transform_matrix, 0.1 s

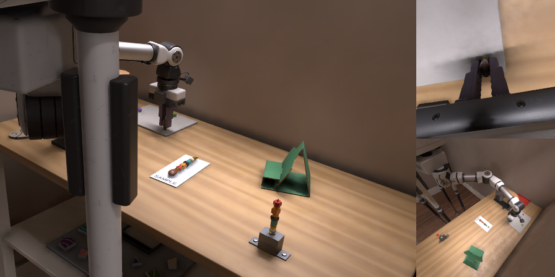R 879 28 34, 1 1 -100, -32 -95 -1, 14. Base. Camera -351 -400 572, 89 20 -41, 26 -96 9
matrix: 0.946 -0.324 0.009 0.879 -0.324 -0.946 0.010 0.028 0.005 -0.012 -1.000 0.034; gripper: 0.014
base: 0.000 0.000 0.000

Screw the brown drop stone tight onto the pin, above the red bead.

matrix: 0.945 -0.326 0.009 0.879 -0.326 -0.945 0.010 0.028 0.005 -0.012 -1.000 0.036; gripper: 0.000
